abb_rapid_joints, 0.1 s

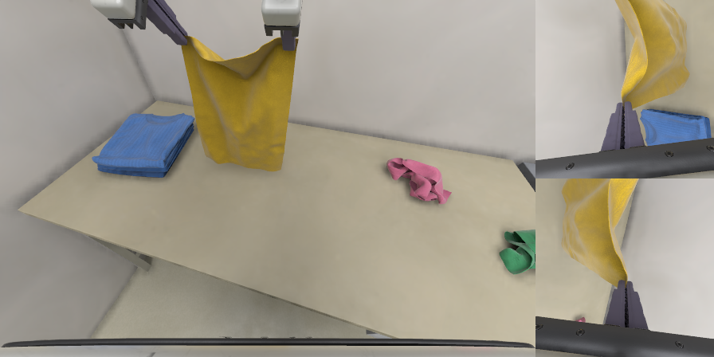R joints 141 5 -122 81 -80 67 -12, 608 -42 1244, 69 -13 -71, 71 -11 70, 2. L joints 113 41 -86 88 79 -74 -50, 649 189 1243, 68 -13 -72, -71 11 -70, 3. Torso joints 404. Base. Head 0 50. Camera 147 0 1368, 64 0 -77, 0 -100 0
T_ROB_R: MoveAbsJ [140.6,4.9,-122.0,81.3,-79.8,67.5,-11.7], vmax, fine, tool0;
T_ROB_R: g_MoveTo 2.0;
T_ROB_L: MoveAbsJ [112.5,40.6,-85.8,87.7,79.5,-74.3,-49.8], vmax, fine, tool0;
T_ROB_L: g_MoveTo 2.6;
Set_torso [403.9];
Set_base [0.0,0.0,0.0];
Set_head [0.1,50.0];

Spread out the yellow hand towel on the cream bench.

T_ROB_R: MoveAbsJ [138.8,1.6,-123.0,77.1,-81.6,67.0,-10.1], vmax, fine, tool0;
T_ROB_R: g_MoveTo 0.0;
T_ROB_L: MoveAbsJ [110.5,40.8,-85.1,84.2,78.4,-70.2,-54.4], vmax, fine, tool0;
T_ROB_L: g_MoveTo 0.0;
